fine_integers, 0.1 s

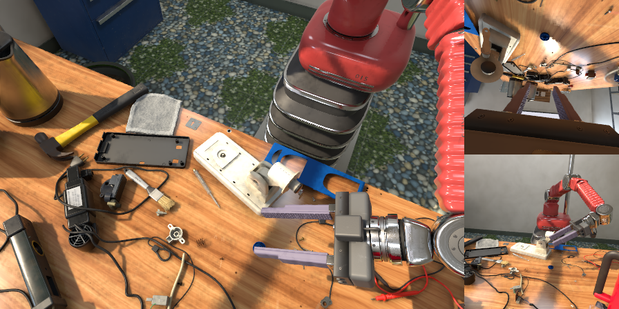R 789 29 165, 22 -85 -48, 97 25 0, 60. Camera 950 38 647, -48 -24 -84, -46 89 1
78917,2885,16501,13308,17155,-7924,5983

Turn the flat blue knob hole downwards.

79879,4813,12224,13396,16732,-8167,5983
